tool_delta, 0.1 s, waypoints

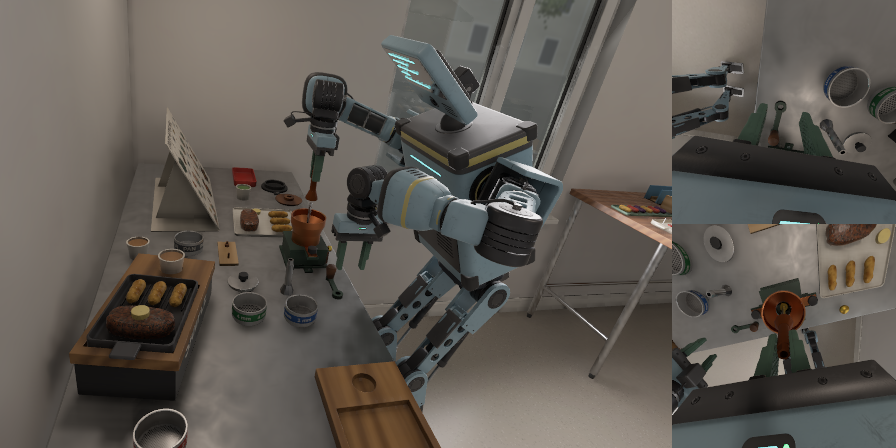R 6 382 1093, -1 100 0, -27 0 96, 15. L 120 515 885, -1 100 -1, -96 -1 -27, 46. Base. Camera 637, 7 43 90, 99 -16 0

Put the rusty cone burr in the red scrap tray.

R504502490506499503485 L491508493500500499481 B500499500
